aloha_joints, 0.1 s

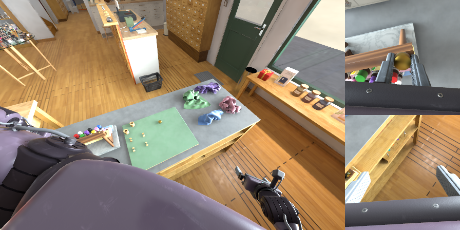R joints -45 19 7 135 -13 -49 28, 369 -259 233, 64 0 -77, 1 -100 0, 110. L joints 22 117 -96 84 -20 31 -71, 78 712 245, 0 0 -100, -52 85 0, 26. Torso joints 932. Base. Camera 119 34 836, 56 25 -79, 41 -91 0
[0.385, 2.036, -1.667, 1.460, -0.343, 0.535, -1.245, 0.24, -0.794, 0.329, 0.119, 2.360, -0.222, -0.851, 0.481, 1.00, 0.932, 0.000, 0.000, 0.000]

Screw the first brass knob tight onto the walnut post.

[0.248, 2.037, -1.634, 1.472, -0.212, 0.551, -1.632, 0.00, -0.794, 0.329, 0.120, 2.361, -0.223, -0.851, 0.482, 1.00, 0.932, 0.000, 0.000, 0.000]
